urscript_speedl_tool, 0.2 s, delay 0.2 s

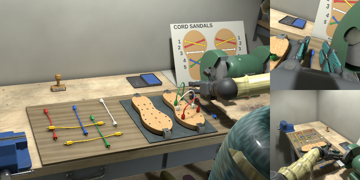R 333 733 1501, -32 42 85, 94 0 35, 41. Camera 1652, 4 46 89, 100 -8 0

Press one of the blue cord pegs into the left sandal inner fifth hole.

speedl(in_tool([-0.013, 0.001, 0.005, -0.02, 0.00, 0.01]), a=5)
rq_move(161)
